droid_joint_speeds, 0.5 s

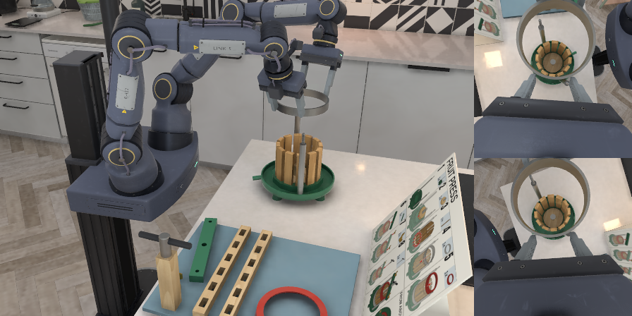R joints -21 20 -8 78 4 74 -59, 501 -103 292, 14 40 -91, 94 -33 0, 68. L joints -14 44 8 44 0 99 -87, 554 49 293, -13 -39 -91, -95 32 0, 68. Torso joints 578. Base. Camera 643 -1250 789, -21 85 -49, 97 23 -1

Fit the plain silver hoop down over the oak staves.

[0.00, 0.00, 0.00, 0.00, 0.00, 0.00, 0.00, 0.38, 0.00, 0.00, 0.00, 0.00, 0.00, 0.00, 0.00, 0.38, 0.000, 0.002, 0.025, -0.001]
